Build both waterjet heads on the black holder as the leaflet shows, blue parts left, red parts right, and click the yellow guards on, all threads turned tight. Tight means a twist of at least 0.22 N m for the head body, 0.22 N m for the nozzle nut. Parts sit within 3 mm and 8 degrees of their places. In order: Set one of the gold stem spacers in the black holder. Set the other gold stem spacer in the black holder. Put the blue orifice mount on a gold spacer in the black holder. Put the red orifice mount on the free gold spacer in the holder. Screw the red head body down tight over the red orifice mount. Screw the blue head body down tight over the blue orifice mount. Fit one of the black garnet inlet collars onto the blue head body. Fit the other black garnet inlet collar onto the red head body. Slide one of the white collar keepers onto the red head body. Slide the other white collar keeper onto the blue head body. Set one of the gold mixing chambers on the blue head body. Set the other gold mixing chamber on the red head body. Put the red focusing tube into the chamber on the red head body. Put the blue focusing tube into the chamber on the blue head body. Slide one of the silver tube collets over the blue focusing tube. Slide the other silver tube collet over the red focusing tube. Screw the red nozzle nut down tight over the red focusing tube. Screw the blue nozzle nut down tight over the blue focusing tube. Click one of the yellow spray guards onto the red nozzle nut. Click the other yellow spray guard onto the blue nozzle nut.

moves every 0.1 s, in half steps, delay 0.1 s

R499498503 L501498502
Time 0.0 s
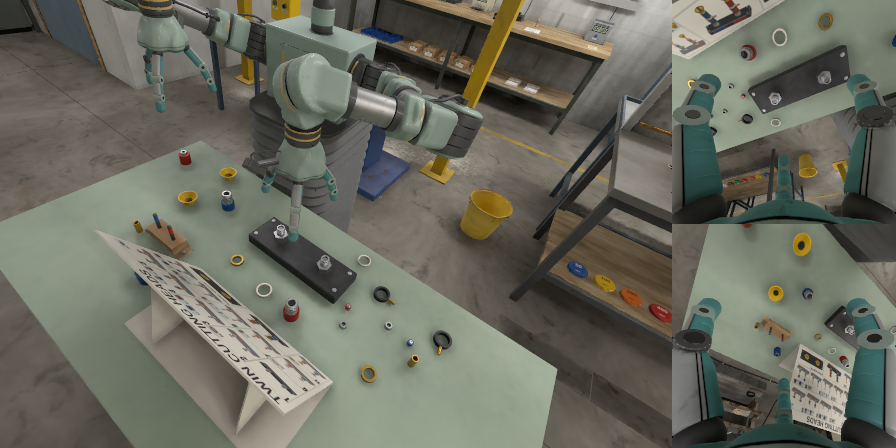C545 R416587431500600500585500448142t500418647i571541647m429541647e375550483 L493608368500600500414500552142t500582647i571459647m429459647e560565383

hold
hold
R502498504 L500496504
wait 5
R497498508 L497502503500502500500t500499500i499501500m501500500
R481502527 L483522507500512500500t500491500i492505500m508505500
R462506553 L463546511500524500500t500488500i490506500m510506500
R442510579 L444570517500534500500t500489500i490506500m510506500
R429512595 L434582519500540500500t500492500i491505500m509505500
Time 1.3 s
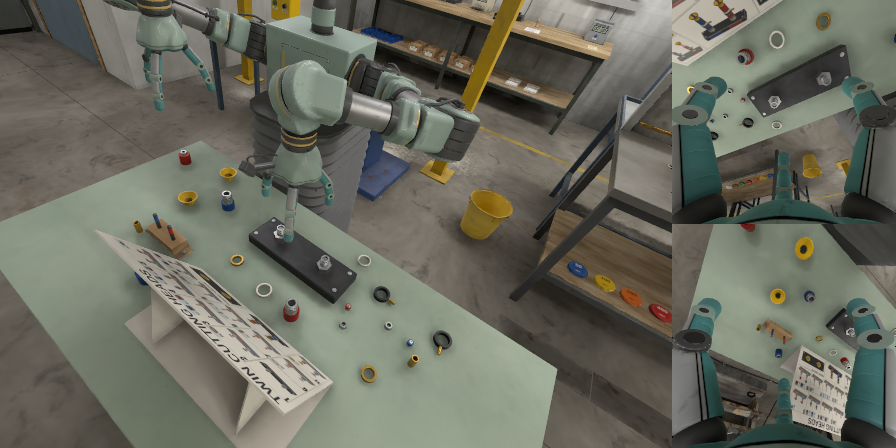C545 R415587433500600500585500448142t500418647i571541647m429541647e372551487 L491611368500600500417500555137t500577647i566462647m434462647e558567383

R423514602 L431590521498544501500t500494500i490505500m510506500
R424516603 L431592521498546501500t500495500i490505500m510506500
R428514602 L431592520498546501500t500495500i490505500m510505500
R427514600 L432592520500546500500t500493500i490506500m510506500
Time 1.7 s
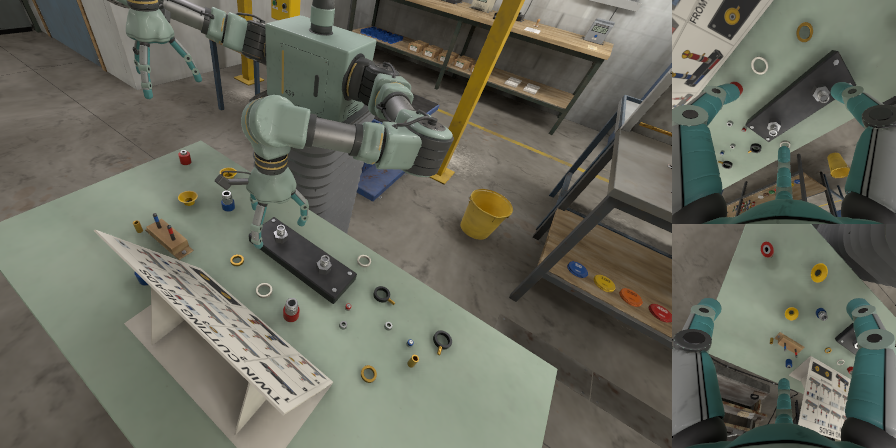C545 R400590452500600500585500448142t500418647i571541647m429541647e363555507 L478628371501600500436500577108t500565647i553469647m447470647e548575380

R427514600 L432592520501546502500t500492500i490506500m510506500
R429514599 L432594520501546502500t500492500i490506499m510506499
R438512589501500502500 L433596517501544502500t500492500i490506494m510506494e429566506
R450508571 L440598517498542501500t500491500i490506490m510506490e430566510
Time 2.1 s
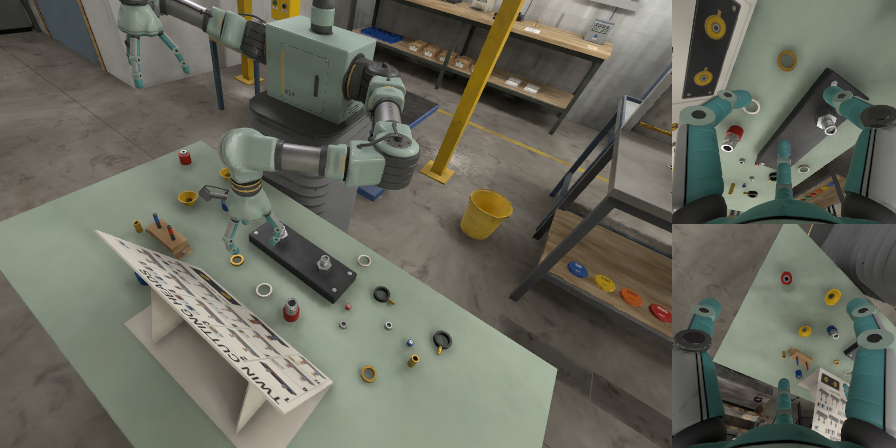C545 R387593470501600500585499448142t500418647i571541647m429541647e360560530 L465646375501600500461500592085t500556647i541476647m459476647e535584379

R470504543 L457594511498534501500t500491499i489507487m511506487
L474582506499524503500t500489495i496502494m504502494
L492554501501512502500t500488491i497502495m503502495
L500524500501506502500t500488488i499501498m501501498
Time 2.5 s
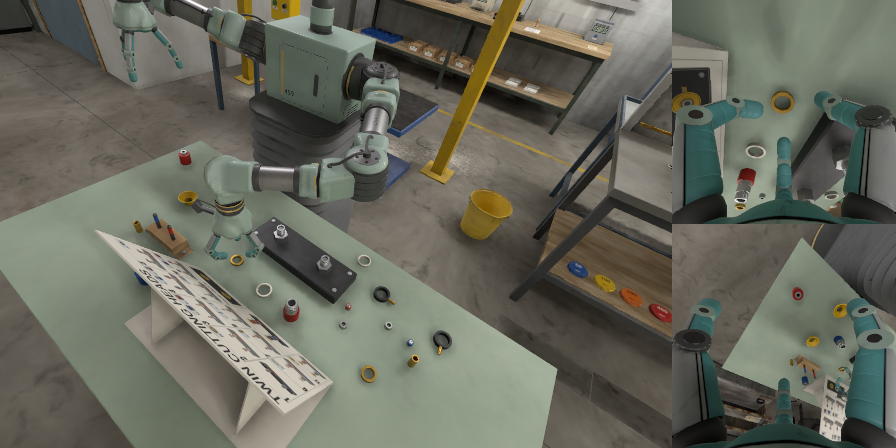C545 R379595480500600500585500448142t500418647i571541647m429541647e360563541 L456663377501600500482500598058t500545646i528484635m472484635e526595381

L503502501t500488493i495503497m505503497
Lt500484496i483510490m517510490
Lt500502501i500499500m500499500
Lt500502497i503498501m497498501
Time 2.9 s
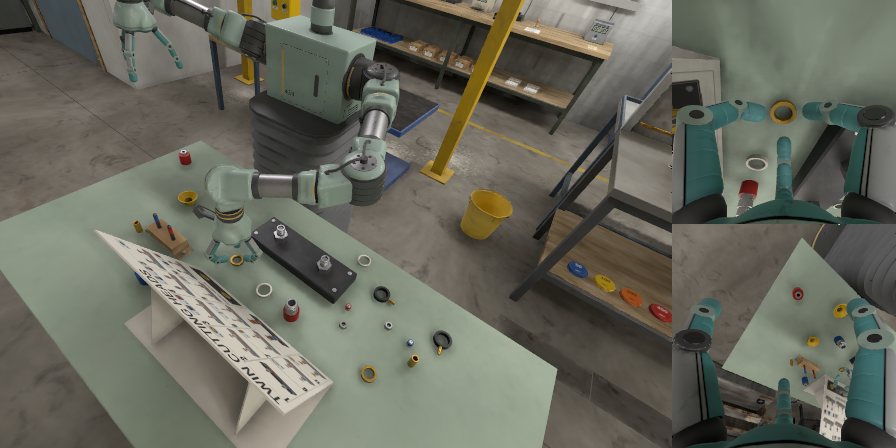C545 R380595479500600500585500448142t500418647i571541647m429541647e360563541 L455666377500600500485500599038t500528635i523487631m477487631e525597382

Lt500506498i509495504m491495504
R504496500 L504496500
R506494500 L504494500t500500499i502499501m498499501
hold
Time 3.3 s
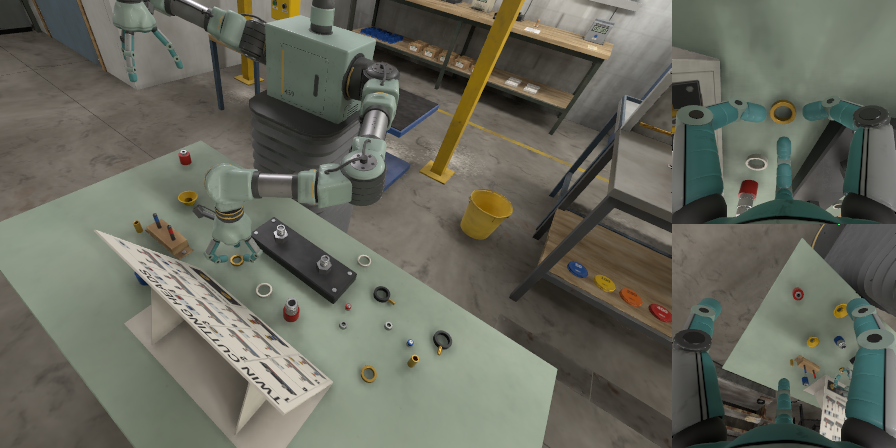C545 R379595479500600500585500448142t500418647i571541647m429541647e360563541 L455666377500600500485500599045t500531633i526485632m474485632e525597382

hold
hold
L504514498
L504530498
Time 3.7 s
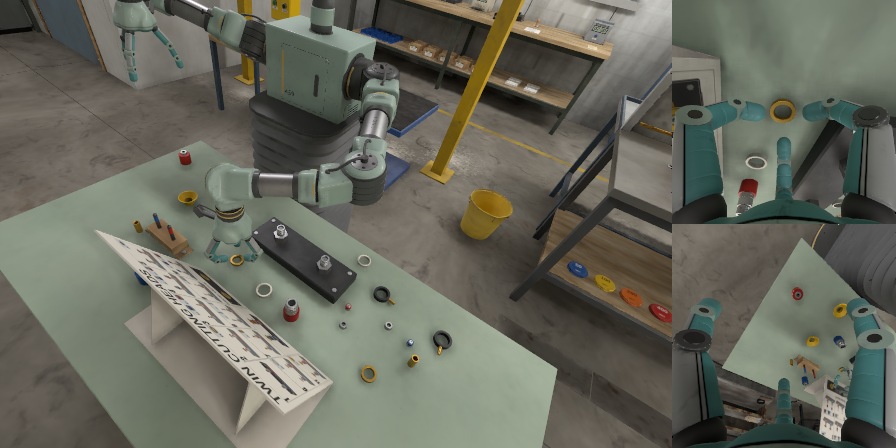C545 R380594479500600500585500448142t500418647i571541647m429541647e360562541 L455666377500600500485500599046t500531632i527485633m473485633e525597381

L504540498
L503532501
L503518501
L503508501
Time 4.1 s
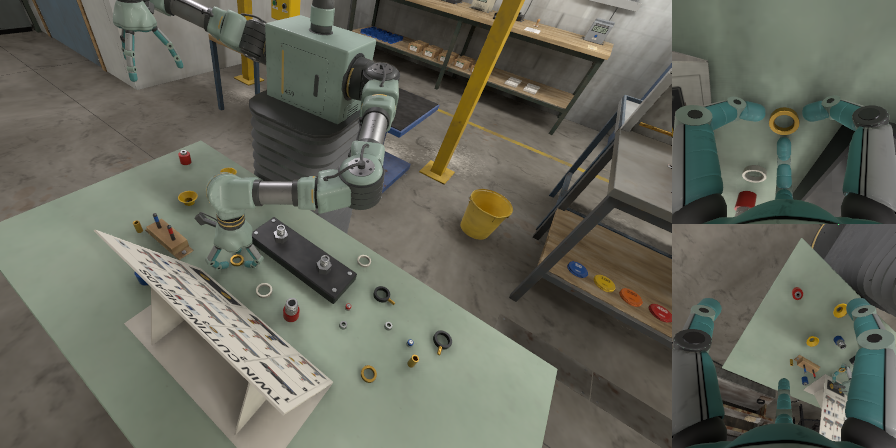C545 R380594479500600500585500448142t500418647i571541647m429541647e360562541 L455672377500600500485500599046t500531632i527485632m473485632e525600382

hold
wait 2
Lt500498501i497502501m503501501
Lt500497501i496502501m504502501
Lt500496501
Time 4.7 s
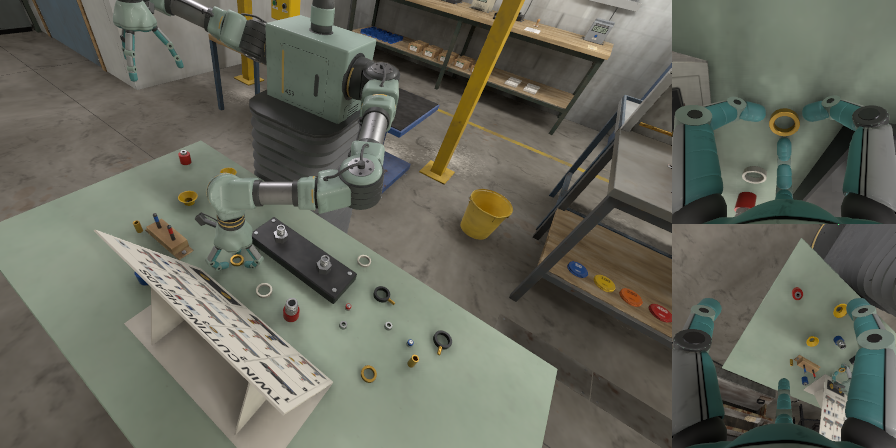C545 R380594479500600500585500448142t500418647i571541647m429541647e360562541 L455672376500600500485500599045t500530632i526485632m473485632e525601382

Lt500495500i496502500m504502500
Lt500495500i496502500m504502500
Li496502500
Li496502501m504502501
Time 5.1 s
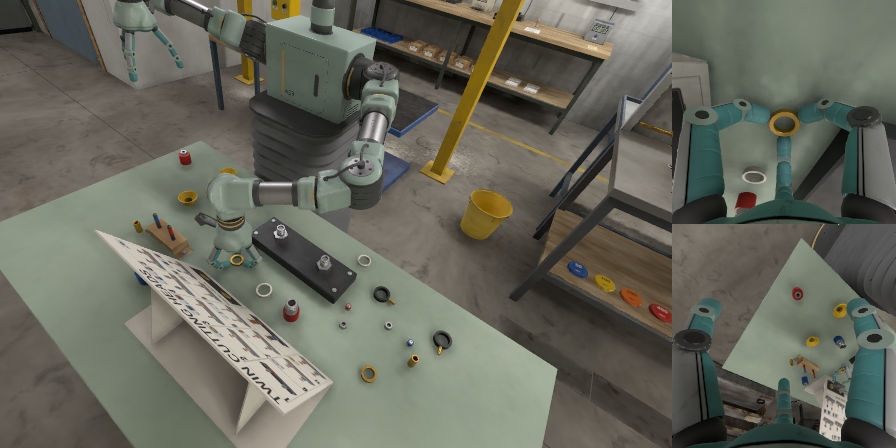C545 R380594479500600500585500448142t500418647i571541647m429541647e360562541 L455672376500600500485500599036t500526632i522487632m477487632e525601382

Lt500498501i496502501m503502501
Lt500501500i499501500m501501500
Lt500498498i495503497m505503497
Lt500494496i491505494m509505494
L503500503t500493496i490505494m510505494
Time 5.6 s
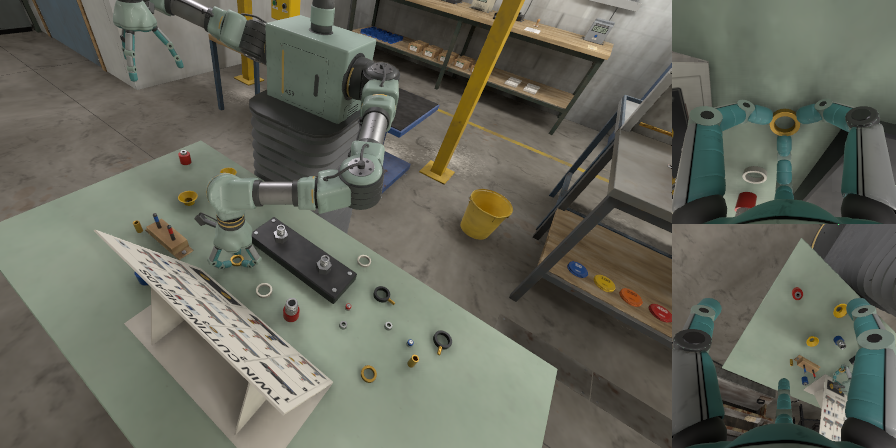C545 R380594479500600500585500448142t500418647i571541647m429541647e360562541 L455672376500600500485500599030t500524632i519489632m480489632e525601382

L504484505t500494497i491505495m509504495
L508464508
L516436517
L525414529
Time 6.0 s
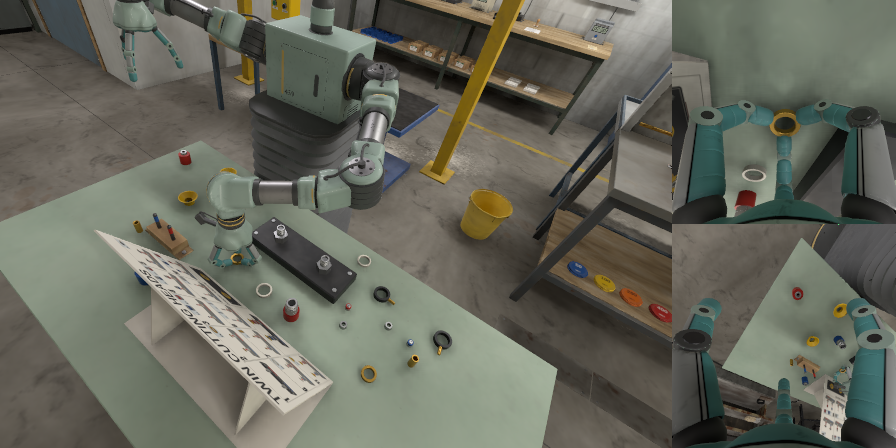C545 R380594479500600500585500448142t500418647i571541647m429541647e360562541 L456672377500600500485500599028t500523631i518489631m481489631e525599382

L533398543
L541392550
L544406553e534452494
L542426549e531464496
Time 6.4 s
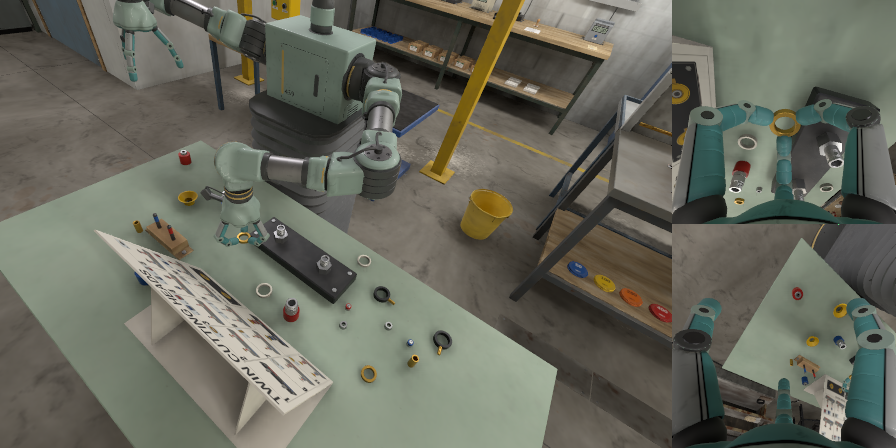C545 R380594479500600500585500448142t500418647i571541647m429541647e360562541 L461654383500600500485500599028t500523631i519489631m481489631e531589380

L529458533e521482498
Le506492500
L506494504m508505496
R503498501
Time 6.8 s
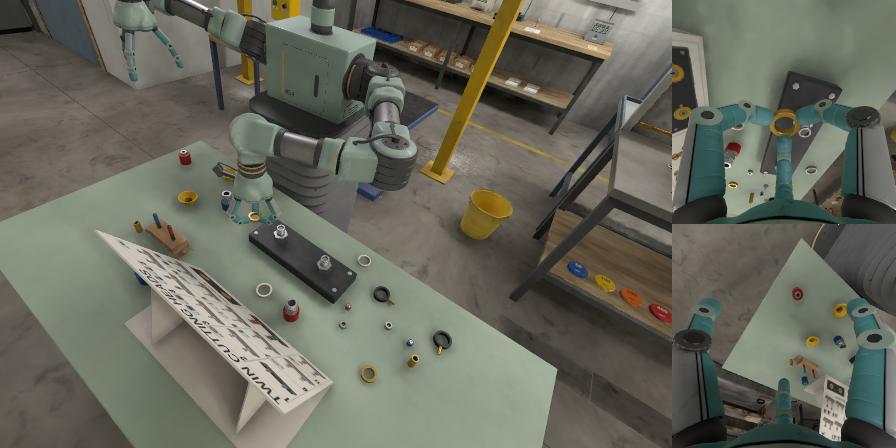C545 R380594479500600500585500448142t500418647i571541647m429541647e360562541 L466644390500600500485500599028t500523631i519489631m481489631e536584379

hold
B500501499
B497509494
B492523485
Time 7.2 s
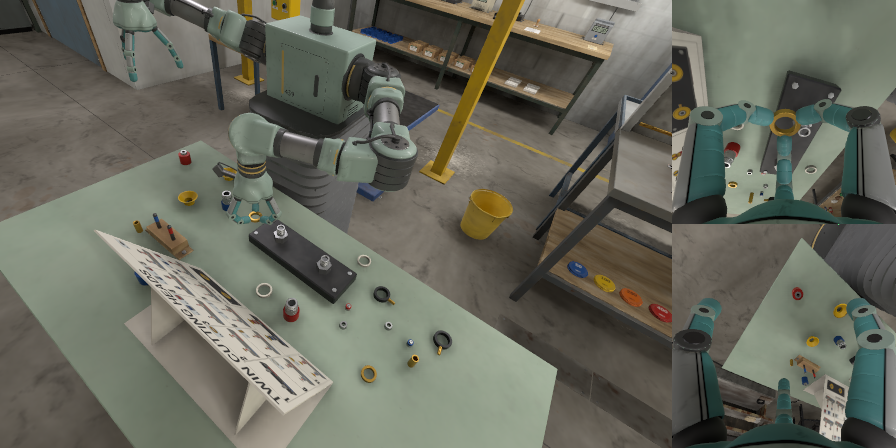C545 R380594479500600500585500448142t500418647i571541647m429541647e360562541 L466644390500600500485500599028t500523631i518489631m481490631e536584379

B487537476
B485544472
B485543473
B488534478
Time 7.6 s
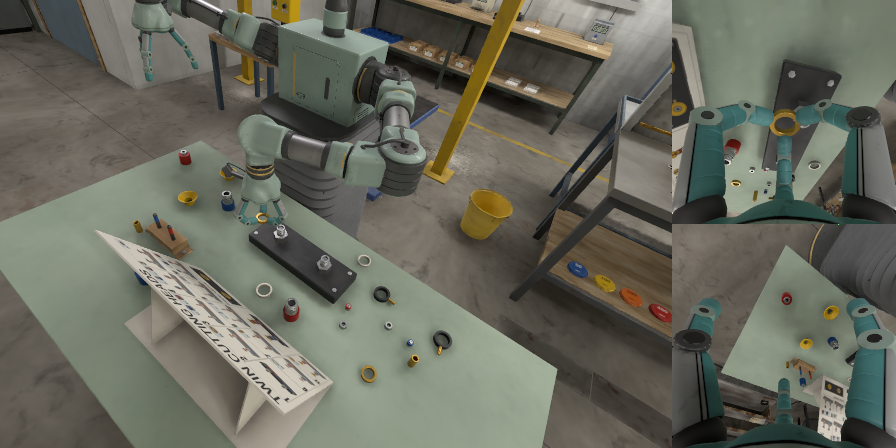C545 R392594484500600500582500443142t500418647i571541647m429541647e376562546 L473644389500600500491500600028t500523631i518489631m481490631e543584374

B494518488
hold
hold
hold
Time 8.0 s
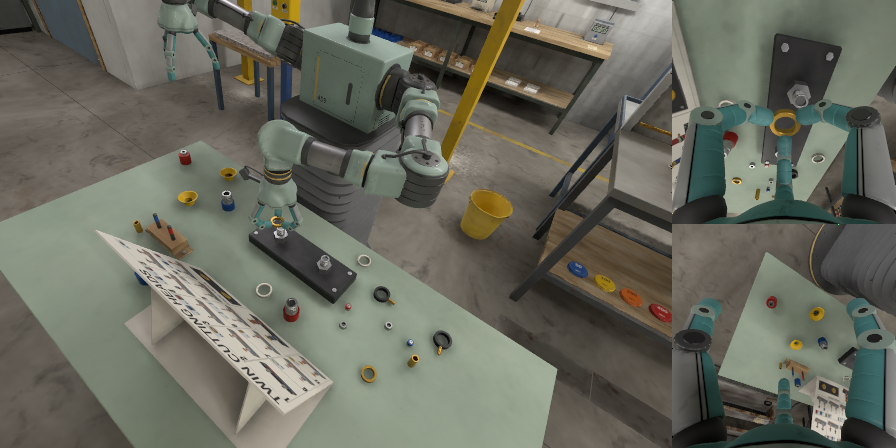C545 R404593485499600500580501440142t500418647i571541647m429541647e388563549 L480644387499600500495500600028t500523631i518489631m481490631e545584371

hold
Li492506495
hold
hold
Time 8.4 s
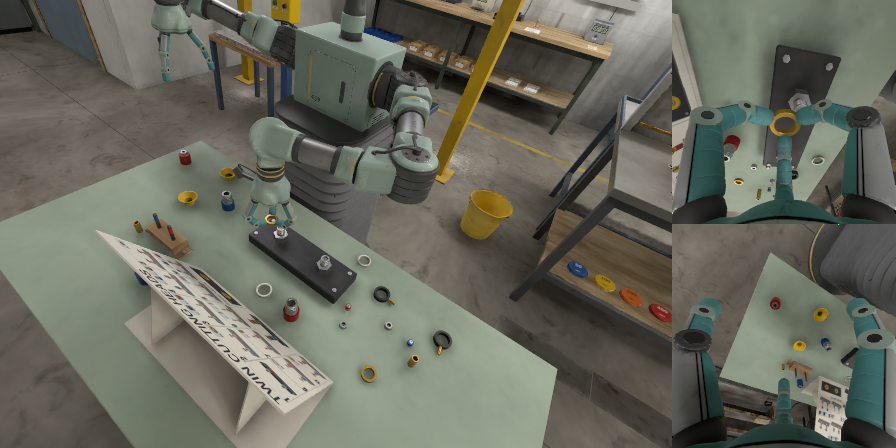C545 R400594486500600500580500440142t500418647i571541647m429541647e387562549 L477644388500600500495500600028t500523631i519490631m481490631e546584371

hold
hold
hold
hold
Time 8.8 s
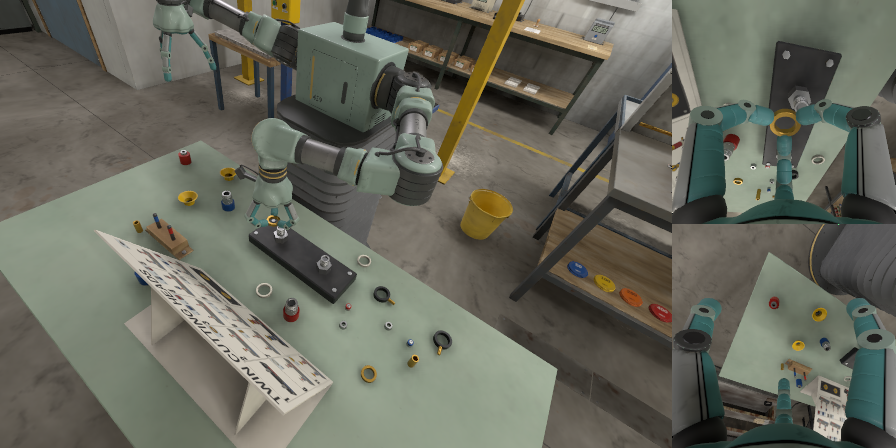C545 R400594486500600500580500440142t500418647i571541647m429541647e387562549 L477644388500600500495500600028t500523631i519490631m481490631e546584371

L516512512
L525526521
L530536527
L526534522
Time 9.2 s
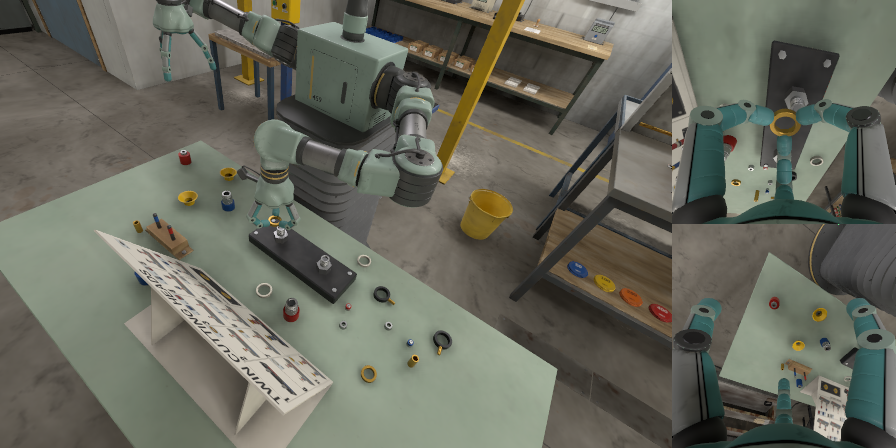C545 R401594486500600500580500440142t500418647i571541647m429541647e387562549 L479647390500600500495500600028t500523631i519490631m481490631e547586370

L518524515
hold
hold
hold
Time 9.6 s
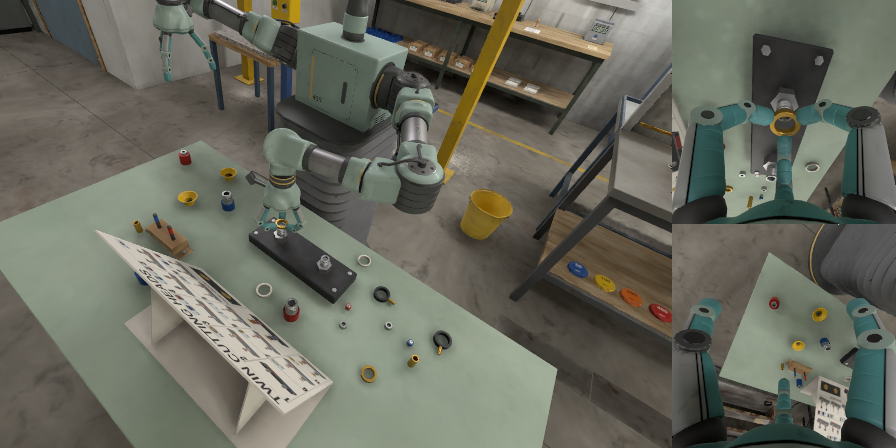C545 R401594486500600500580500440142t500418647i571541647m429541647e387562549 L482652393500600500495500600028t500523631i519490631m481490631e549589370

L501504502
L498510501
L498512501
L500508500
L503508501
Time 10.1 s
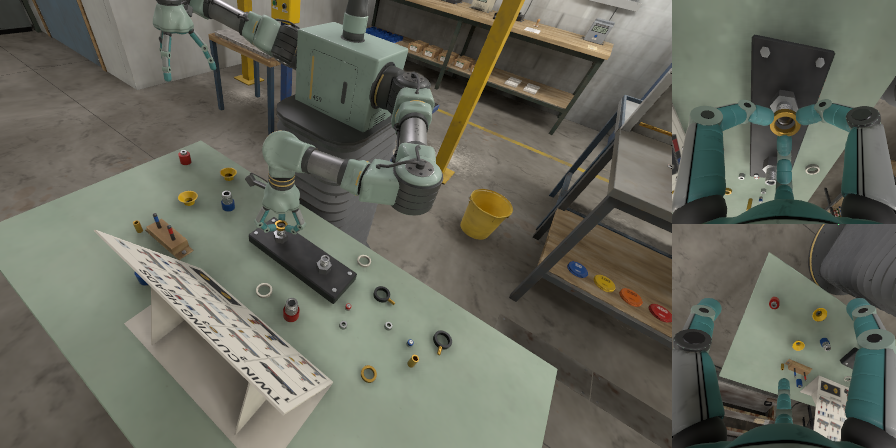C545 R400594486500600500580500440142t500418647i571541647m429541647e387562549 L482653393500600500495500600028t500523631i519490631m481490631e548590370

L503508501m507506495
L503506501
hold
hold
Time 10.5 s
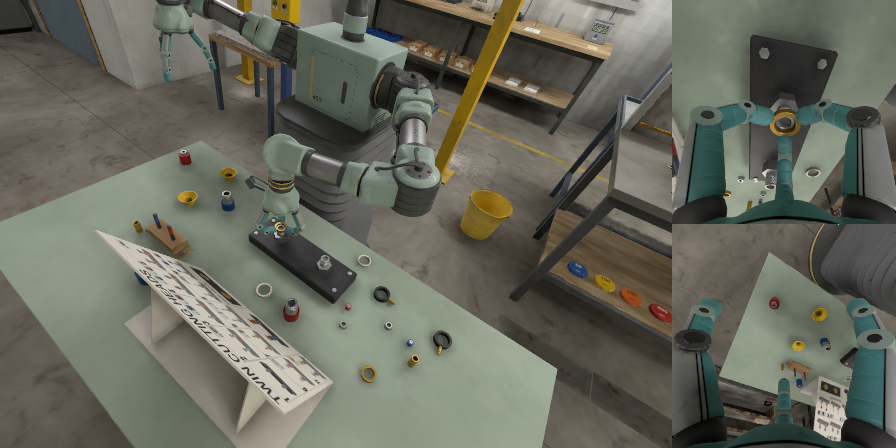C545 R400594486500600500580500440142t500418647i571541647m429541647e387562549 L482655393500600500495500600028t500523631i519490631m481490631e548591370

hold
L503510501
L503520501
L503526501
L503520501
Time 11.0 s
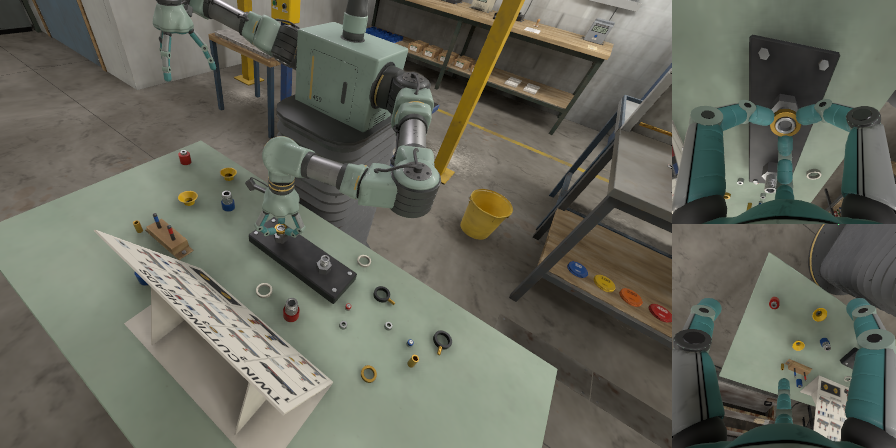C545 R400594486500600500580500440142t500418647i571541647m429541647e387562549 L482657393500600500495500600028t500523631i519490631m481491631e548593371

hold
L503504501
hold
hold
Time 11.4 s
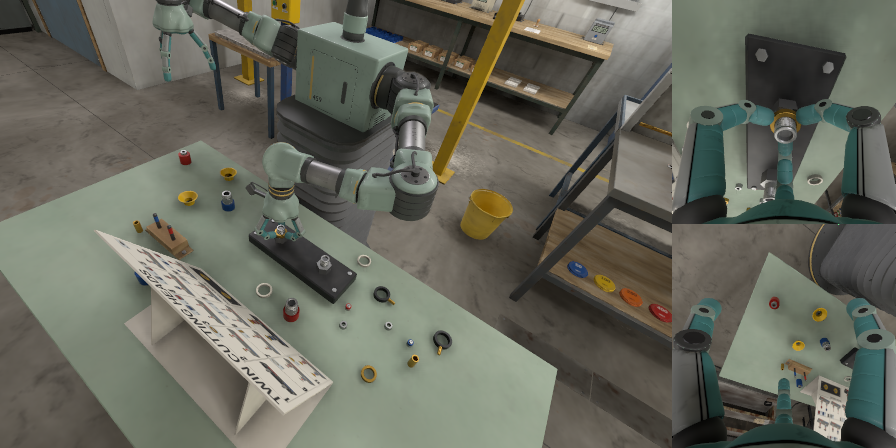C545 R400594486500600500580500440142t500418647i571541647m429541647e387562549 L482660393500600500495500600028t500523631i519490631m481491631e548594371

Lt500497499i496503498m504502498
Lt500500501i499500500m501500500
Lt500502500i501499500m499499500
L503494501t500503500i502499500m498499500
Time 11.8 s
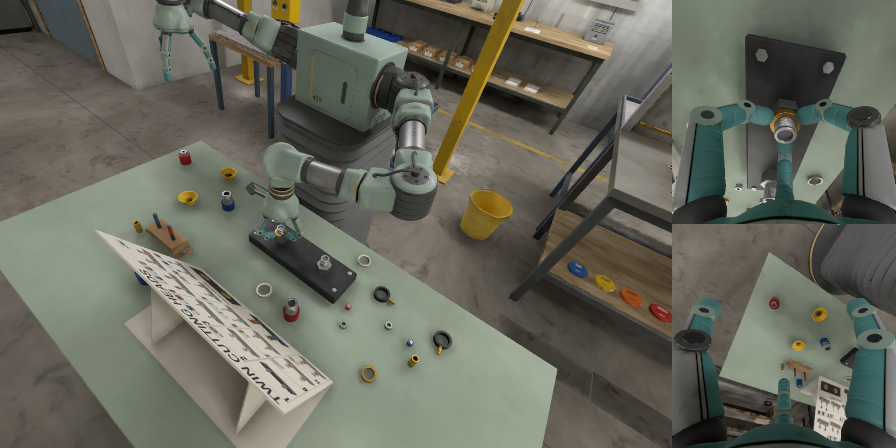C545 R400594486500600500580500440142t500418647i571541647m429541647e387562549 L482660393500600500495500600029t500524632i519490631m480490631e548594371

L503474501t500504500i503498500m497499500
L504448498t500507501i506496500m494496500
L510424490498498501500t500505501i506496501m495496501
L521418475500494500500
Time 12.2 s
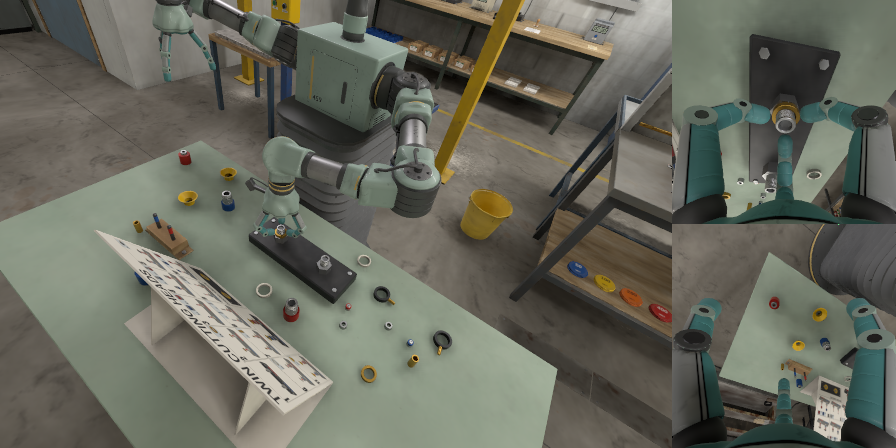C545 R400594486500600500580500440142t500418647i571541647m429541647e387562549 L482655392500600500495500600040t500530632i523487631m476488631e548592370

L540444444500488500500m498498501
L559478416500486500500
L573506396500484500500e584508500
L579514393500484500500e583510502
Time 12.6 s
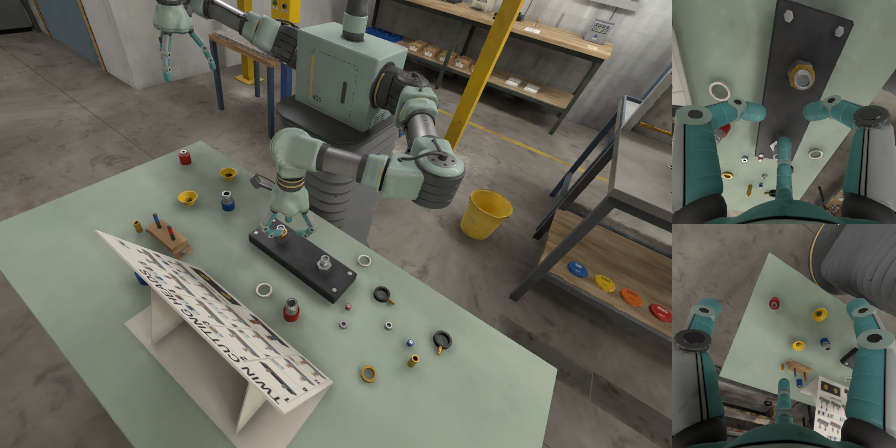C545 R400594486500600500580500440142t500418647i571541647m429541647e387562549 L489646382500600500488500599046t500531633i526485632m474485632e557584370

L579516393500482500500
L575516395498484501500
L575516395500484500500
L575516395500484500500
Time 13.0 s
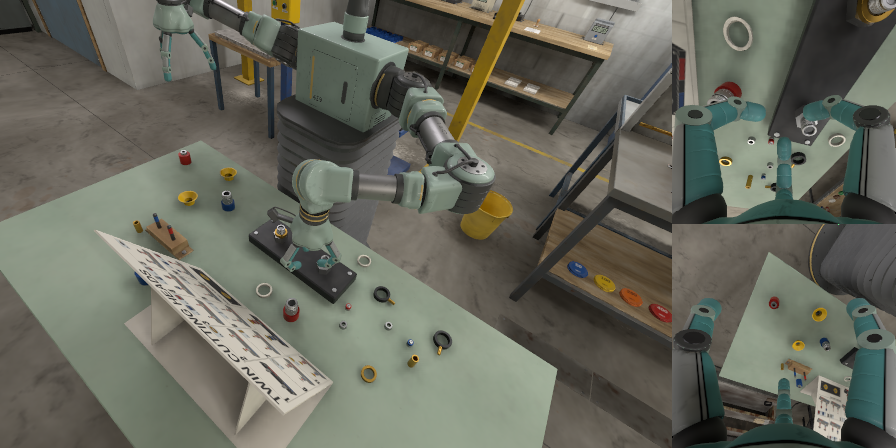C545 R401594486500600500580500440142t500418647i571541647m429541647e387562549 L503650362500600500478500598046t500531633i526485632m473485632e572586370

L574516394500484500500
L574516394497484499500
L575516395497484499500
L575516395497484499500
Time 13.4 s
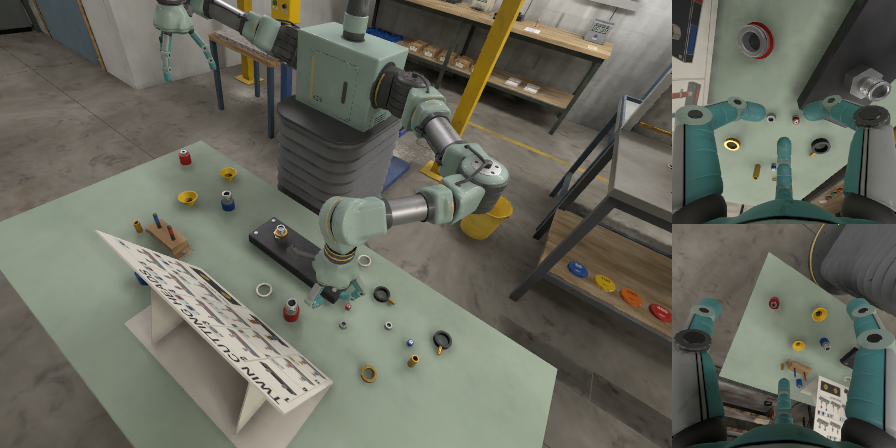C545 R401594486500600500580500440142t500418647i571541647m429541647e387562549 L516653342500600500468500595046t500531633i526485632m473485632e579586372

L575516395498482501500
L574516394498482501500
R501498502 L573520396498484501500
L569526401499486498500
